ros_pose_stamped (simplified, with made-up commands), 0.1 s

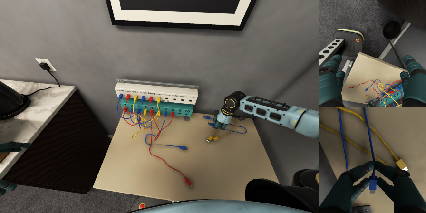R 430 -409 829, 1 -2 -100, -89 46 -1, 0, tips 19 -3 131, 19 8 131, -19 13 131, -19 -12 130. L 303 439 1021, 5 -26 -96, 99 16 0, 112, tips 19 66 131, 19 -66 131, -19 -66 131, -19 66 131. Base. Camera 128 -12 1446, 62 -11 -77, -17 -99 0
right_pose: {position: {x: 0.4296, y: -0.4090, z: 0.8293}, orientation: {x: 0.518, y: -0.855, z: 0.009, w: 0.001}}
right_gripper: {position: 0.0000}
right_thumb: {thumb_x: 0.0190, thumb_y: -0.0026, thumb_z: 0.1313}
right_index: {index_x: 0.0186, index_y: 0.0075, index_z: 0.1315}
right_middle: {middle_x: -0.0186, middle_y: 0.0133, middle_z: 0.1307}
right_ring: {ring_x: -0.0186, ring_y: -0.0121, ring_z: 0.1299}
left_pose: {position: {x: 0.3034, y: 0.4389, z: 1.0209}, orientation: {x: 0.641, y: 0.756, z: -0.085, w: 0.104}}
left_gripper: {position: 0.1117}
left_thumb: {thumb_x: 0.0185, thumb_y: 0.0662, thumb_z: 0.1308}
left_index: {index_x: 0.0186, index_y: -0.0660, index_z: 0.1308}
left_middle: {middle_x: -0.0186, middle_y: -0.0660, middle_z: 0.1308}
left_ring: {ring_x: -0.0186, ring_y: 0.0660, ring_z: 0.1309}
base: {forward: 0.0000, left: 0.0000, turn_left: 0.000}

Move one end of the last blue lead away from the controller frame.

right_pose: {position: {x: 0.3726, y: -0.4194, z: 0.8489}, orientation: {x: 0.569, y: -0.822, z: 0.002, w: 0.002}}
right_gripper: {position: 0.0002}
right_thumb: {thumb_x: 0.0189, thumb_y: 0.0257, thumb_z: 0.1113}
right_index: {index_x: 0.0186, index_y: -0.0323, index_z: 0.1002}
right_middle: {middle_x: -0.0186, middle_y: -0.0253, middle_z: 0.1038}
right_ring: {ring_x: -0.0186, ring_y: 0.0246, ring_z: 0.1041}
left_pose: {position: {x: 0.3031, y: 0.4387, z: 1.0211}, orientation: {x: 0.641, y: 0.756, z: -0.085, w: 0.104}}
left_index: {index_x: 0.0186, index_y: -0.0659, index_z: 0.1309}
left_middle: {middle_x: -0.0186, middle_y: -0.0659, middle_z: 0.1308}
left_ring: {ring_x: -0.0186, ring_y: 0.0659, ring_z: 0.1310}
base: {forward: 0.0001, left: 0.0000, turn_left: 0.000}
